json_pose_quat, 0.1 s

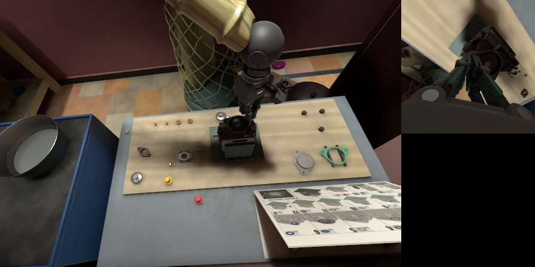R 629 -530 178, 0 0 -100, -33 -94 0, 4. Camera 785 -843 670, -39 29 -87, 74 67 -10
{"arm": {"position": [0.629, -0.530, 0.178], "rotation": [0.002, -0.986, 0.166, 0.001], "gripper": 0.004}}

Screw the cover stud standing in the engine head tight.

{"arm": {"position": [0.631, -0.526, 0.177], "rotation": [0.002, -0.923, 0.384, 0.001], "gripper": 0.000}}
